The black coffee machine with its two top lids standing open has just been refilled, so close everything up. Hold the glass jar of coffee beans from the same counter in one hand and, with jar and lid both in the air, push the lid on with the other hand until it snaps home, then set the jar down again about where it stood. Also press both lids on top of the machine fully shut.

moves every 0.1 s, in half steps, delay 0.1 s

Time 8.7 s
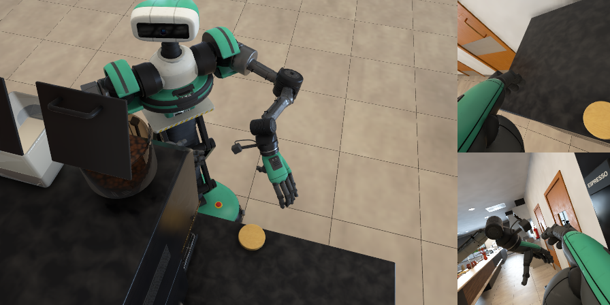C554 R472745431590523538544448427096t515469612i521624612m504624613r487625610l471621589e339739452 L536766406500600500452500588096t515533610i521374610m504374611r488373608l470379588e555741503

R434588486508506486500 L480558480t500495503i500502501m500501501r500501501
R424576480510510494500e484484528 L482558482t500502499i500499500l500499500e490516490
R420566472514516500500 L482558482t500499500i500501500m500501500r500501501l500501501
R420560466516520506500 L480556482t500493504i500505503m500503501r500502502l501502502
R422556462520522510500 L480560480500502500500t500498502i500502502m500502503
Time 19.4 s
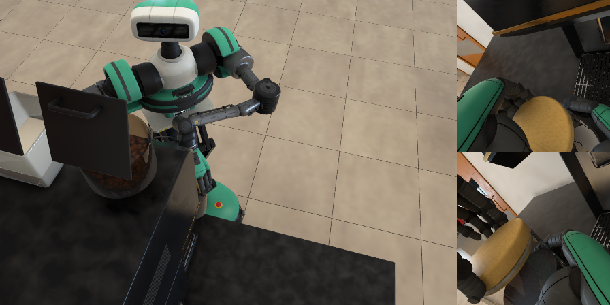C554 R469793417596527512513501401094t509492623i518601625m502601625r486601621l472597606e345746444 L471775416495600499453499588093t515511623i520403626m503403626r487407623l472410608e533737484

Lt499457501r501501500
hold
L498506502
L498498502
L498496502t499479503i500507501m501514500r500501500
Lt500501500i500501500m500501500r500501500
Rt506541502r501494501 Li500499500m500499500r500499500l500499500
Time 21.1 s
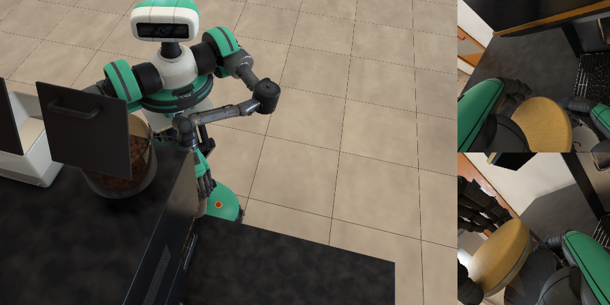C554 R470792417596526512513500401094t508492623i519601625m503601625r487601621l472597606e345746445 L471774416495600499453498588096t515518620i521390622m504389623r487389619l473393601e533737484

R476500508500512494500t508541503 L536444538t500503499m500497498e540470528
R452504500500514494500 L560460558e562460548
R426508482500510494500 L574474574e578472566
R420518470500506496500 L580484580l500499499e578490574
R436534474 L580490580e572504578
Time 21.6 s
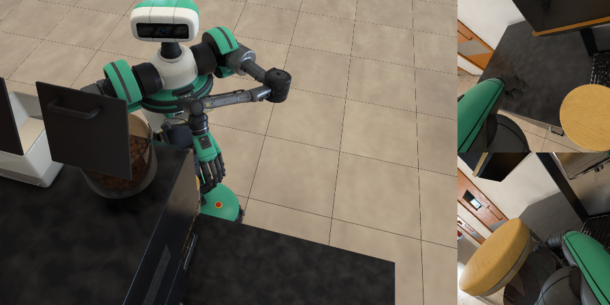C554 R460794415597522505505500400095t510491623i519601625m503601625r487601621l472597606e341744450 L482762426495600498453499588096t515523618i521384618m504384619r487383615l472387596e544729493

R462538484 L580490576e571510586
R484534492 L582492576e563510592
R498526500 L582492578e557508600
R502518504 L582490580e553508612
R500510504 L580490580
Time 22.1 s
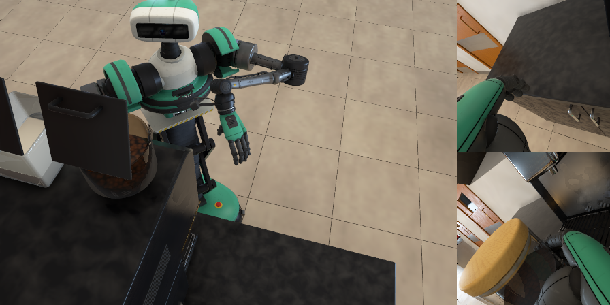C554 R451803411598522504504500400094t509491623i519601625m503601625r487601621l472597606e340744451 L503759445495600498453499588096t515523618i521384618m504383619r487383615l472387596e562731516

L574492576
Rt502541502r501494501 L562492562502500500500
L546494544
Rt500541502 L528496526
hold
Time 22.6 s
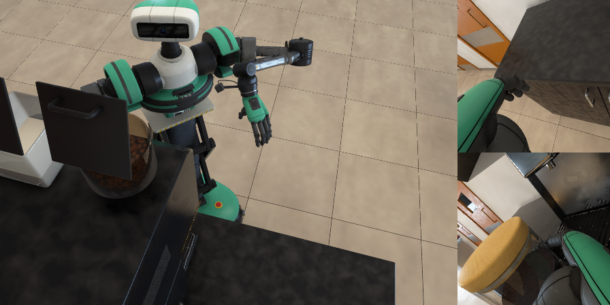C554 R451804412598522504504500400094t513492624i520601625m504601625r488601622l472597606e341744451 L521757462495600498453499588096t515523618i521384618m504383619r487383615l472387596e569733543

hold
Rt499541502
hold
Rt498541501
R500496502
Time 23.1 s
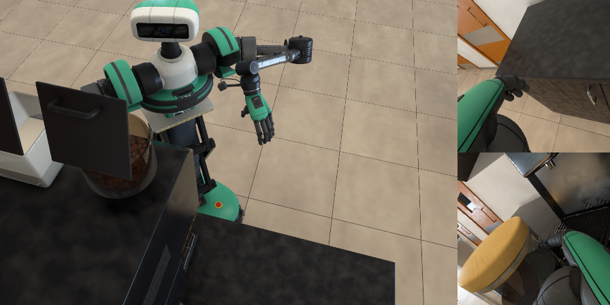C554 R451805412598522504504500400094t513492624i520601625m504601625r488601622l472597606e340744451 L522757463495600499453499588096t515523618i521384618m504383619r487383615l472387596e569734545

hold
Rt497540501r501494501
hold
R500500500t498535502i500479503m501491500r501495501l501498501
Rt499514502i500491502m500496500r500498500l500500501
Rt501500500i500501500m500501500r500501500l500501500
Rt500499500l500502499
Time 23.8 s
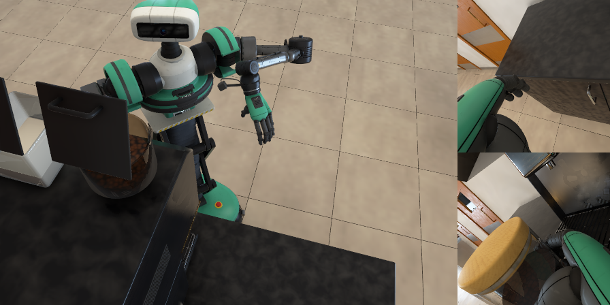C554 R451804412598522504504501400096t511491623i520602624m504601625r488601621l472597606e340744451 L522757463495600499453499588096t515523618i521384618m504383619r487383615l472387596e569734545

R498500502t500499500i500501500m500502500r500502500l500503499
Rt499500500i500500501m500502500r500502500l500503498
Rt500498500i500502500m500505500r500505500l500505498
Rt502492496i501507496m500509496r500510497l500508496
Rt503491495i501507496m500508497l500509495
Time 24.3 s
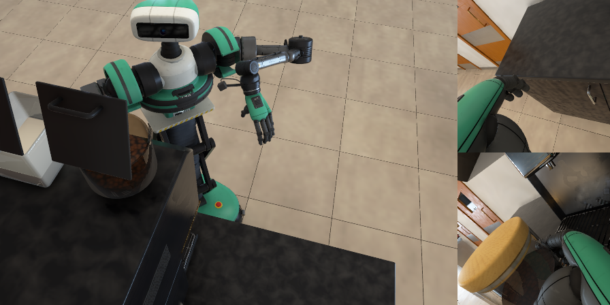C554 R451804412598522504504500400096t512486622i520609623m504606625r488606621l472601604e340744451 L522757464495600499453499588096t515523618i521384618m504383619r487383615l472387596e569734545

Rt504493495i502505496l500508494
Rt502499499i502505496l500504497
Rt501502502i501501498l499503498
Ri500499500l499503498
Rt500502500i499497502
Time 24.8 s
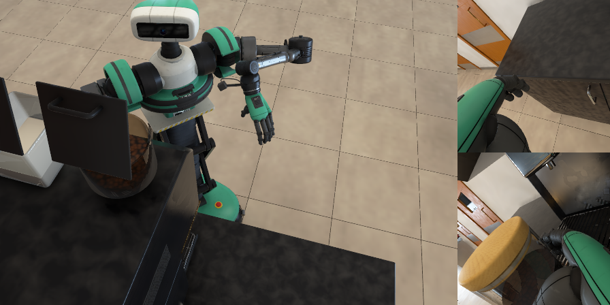C554 R451804412598522504504500400096t515480620i522614619m504612622r488613618l472609599e340744451 L522757464495600499453499588096t515523618i521384618m504383619r487383615l472387596e569734545

Rt500499498i499500500m500502498r500502499l500502498
R480492500t500497498i500502499m500503498r500503498l500502498
R454482502t500498499i500502499m500502499r500502499l500501499
R434472504t500495498i500505497m500505497r500505496l500504497
R426466506t500497499i500502499m500502499r500501499
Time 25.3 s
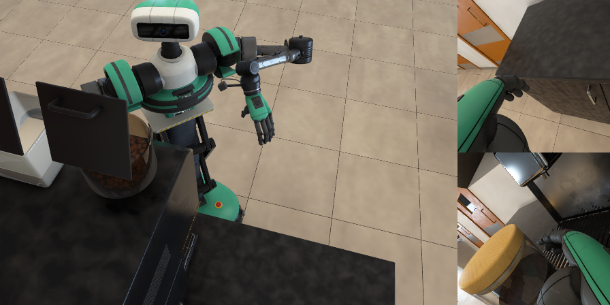C554 R445802412597522504504500400096t515479618i521614619m504615621r488616617l472610599e338741454 L522757463495600499453499588096t515523618i521384618m504383619r487383615l472387596e569734545

R434462506492500494500t500496497i500504497m500504497r500504497l499506495
R448458506482500488500t500499499i500501499m500501499r500501499
R470458506472498484500t498499499i500502499m500502499r500502498
R488460506468498482500t500499499
R502458510466494484500t500499499
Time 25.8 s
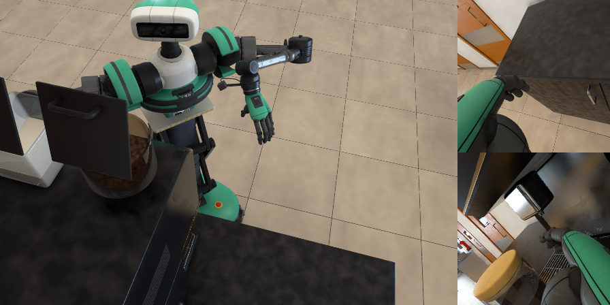C554 R431791414599515501503485401096t514475616i521619616m504619618r488619614l472615594e332732466 L522757464495600499453499588096t515523618i521384618m504383619r487383615l472387596e569734545

R510454514464492486500
R520450522464488488500
R530448528466486488500
R546444534466486488500
R560444538468484486500
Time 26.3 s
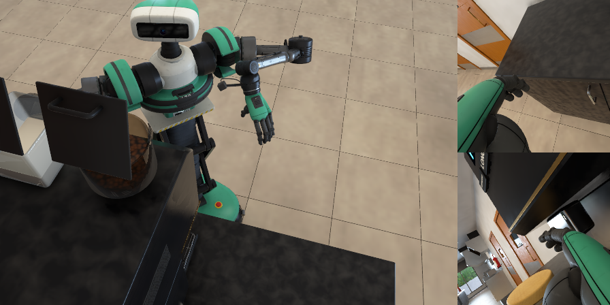C554 R436778419600505507509454412096t515475615i521619616m504619618r488620613l472615594e333734465 L522757464495600499453499588096t515523618i521384618m504383619r487383615l472387596e569734545

R572440536472482486500
R580436530474484484500
R582430520478488484500
R580424512482490484500
R574420504488494484500
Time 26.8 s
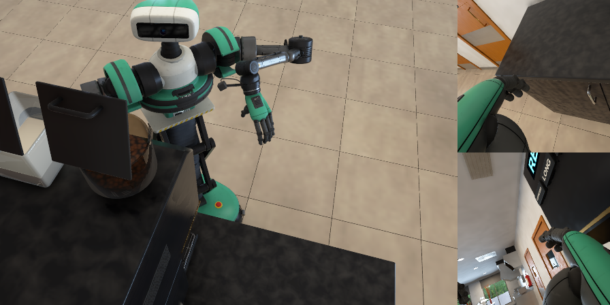C554 R456761427598495521512433427096t515475615i521619616m504619618r488620613l472615594e338740454 L522757464496600499453499588096t515523618i521384618m504383619r487383615l472387596e569734545

R568414498492498486500t500501501i500499500m500499500r500499501l500501499
R560408496496500488500
R552404496500502492500i500497501m500498501l500499501
R544400498t500502501i500499501m500499500r500498502
R536394500504502500500t500508503i500496502m500497501r500497503l500498502e516484482
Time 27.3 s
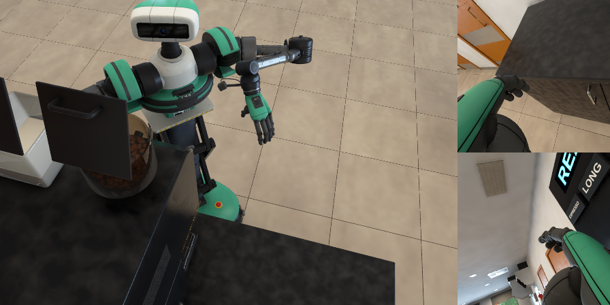C554 R473737427596486523506428431096t515475616i521617617m504618618r488619614l472614595e346744443 L522757463496600499453499588096t515523618i521384618m504383619r487383615l472387596e569734545

R526390504504500502500t500502501i500498502m500497502r500497502e508476488
R518390508504500506500t500504502i500498501m500499500r500496502l500497502
R512390514504496510500t500511504i500494502m500497501
R504388518502492512500t501500500i500497502m500497502r500497502l500497502
R496388520500488514500t500500501i500498502r500497502
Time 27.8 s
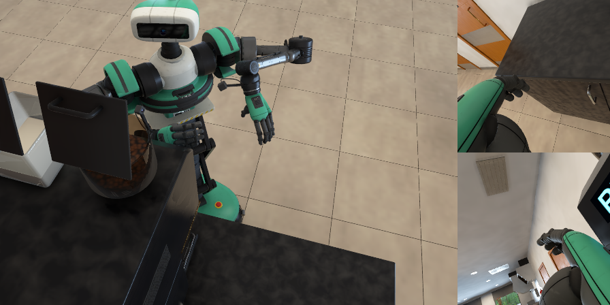C554 R479708429596490526512430430096t515485620i521612620m504614620r488614617l472610598e348739441 L522757464495600499453499588096t515523618i521384618m504383619r487383615l472387596e569734545

R488390522496486516500t500497500m500497503r500496502l500497502
R476390524488486518500i500496503m500496503r500496502l500497502
R466392528482486520500t500504502i500498501m501500500r500496502l500496503
R462402524476490522500t500515504i500491503m500496501r500496502
R460412518472496522500t500503502i500494502m500496502l500497502e504478498
